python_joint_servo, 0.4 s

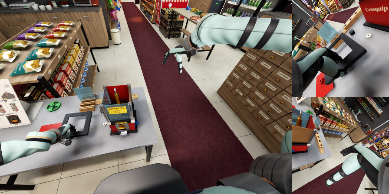R joints 101 82 -88 108 111 -58 36, 510 -232 382, 0 0 -100, 87 50 0, 81, tips 13 -10 103, 18 89 104, 3 90 105. L joints 45 80 -80 118 32 -51 99, 414 322 79, 0 0 -100, -100 1 0, 17, tips 13 -24 104, 18 -54 105, 3 -54 105. Torso joints 301. Base. Head -12 45. Camera 108 -16 667, 64 -15 -75, -21 -98 2
right.servo_j([1.766, 1.437, -1.540, 1.892, 1.938, -1.007, 0.624])
right.gripper.move(0.081)
right.move_thumb(0.013, -0.010, 0.103)
right.move_index(0.018, 0.089, 0.104)
right.move_middle(0.003, 0.090, 0.105)
left.servo_j([0.793, 1.389, -1.396, 2.052, 0.562, -0.891, 1.723])
left.gripper.move(0.017)
left.move_thumb(0.013, -0.024, 0.104)
left.move_index(0.018, -0.054, 0.105)
left.move_middle(0.003, -0.054, 0.105)
torso.move(0.301)
base.move(0.000, 0.000, 0.000)
head.move(-0.208, 0.787)

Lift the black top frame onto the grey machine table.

right.servo_j([1.764, 1.436, -1.541, 1.892, 1.936, -1.005, 0.624])
left.servo_j([0.724, 1.313, -1.392, 1.953, 0.451, -0.855, 1.756])
left.gripper.move(0.002)
left.move_thumb(0.014, -0.031, 0.102)
left.move_index(0.018, -0.049, 0.103)
left.move_middle(0.003, -0.051, 0.104)
head.move(-0.206, 0.787)
